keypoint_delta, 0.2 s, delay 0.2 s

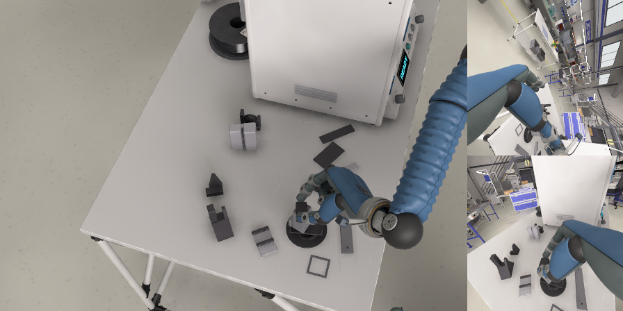R 73 1232 605, -63 78 6, 8 -1 100, 14, tips 28 47 198, 28 103 200, 11 71 104, -18 68 92. L 137 1063 239, -30 -3 95, 88 -40 26, 154, tips 26 17 196, 37 -167 198, 7 -168 200, -22 -169 194. Camera 2386, -7 85 53, 100 9 0

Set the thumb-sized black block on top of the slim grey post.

R500494500499500481502500519t499485500i498515500m500502506r500498508 L500500500t500500500
